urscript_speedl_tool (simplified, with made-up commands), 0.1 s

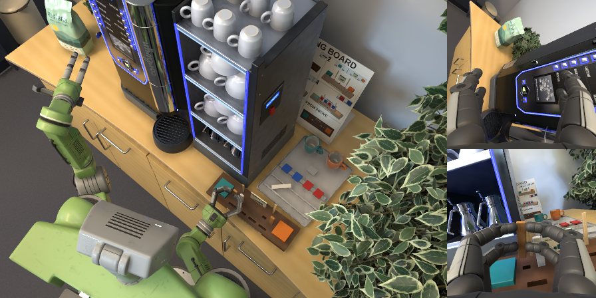R 20 1395 535, 65 -17 74, 76 20 -62, 10, tips 18 -13 131, 18 13 130, -18 13 130, -18 -13 130. L -484 1053 786, -9 44 89, 46 -78 43, 126, tips 18 74 147, 18 -74 147, -18 -74 147, -18 74 147. Base. Camera 1493, -1 89 45, 100 2 0

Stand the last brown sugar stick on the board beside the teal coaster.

right: speedl(in_tool([-0.012, 0.002, -0.003, -0.02, 0.05, -0.03]), a=5)
right: rq_move(255)
right: set_thumb([0.000, 0.000, 0.000])
right: set_index([0.000, 0.000, 0.000])
right: set_middle([0.000, 0.000, 0.000])
right: set_ring([0.000, 0.000, 0.000])
left: speedl(in_tool([0.000, 0.000, 0.000, 0.00, 0.00, 0.00]), a=5)
left: rq_move(0)
left: set_thumb([0.000, 0.000, 0.000])
left: set_index([0.000, 0.000, 0.000])
left: set_middle([0.000, 0.000, 0.000])
left: set_ring([0.000, 0.000, 0.000])
set_base([0.000, 0.000, 0.00])
